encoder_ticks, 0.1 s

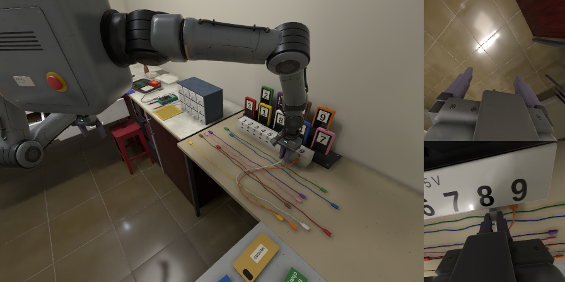R joints 56 87 -108 76 -37 8 125, 244 -677 41, 1 -1 -100, -65 -76 0, 15. L joints -31 -2 8 129 14 -98 -22, 247 305 85, 0 0 -100, 0 -100 0, 94. Torso joints 487. Base. Camera -455 -503 672, 76 18 -62, 19 -98 -5
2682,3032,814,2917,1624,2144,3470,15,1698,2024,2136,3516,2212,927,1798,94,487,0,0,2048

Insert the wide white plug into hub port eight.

2684,3023,817,2901,1616,2155,3468,0,1699,2024,2136,3516,2212,927,1798,94,487,0,0,2048
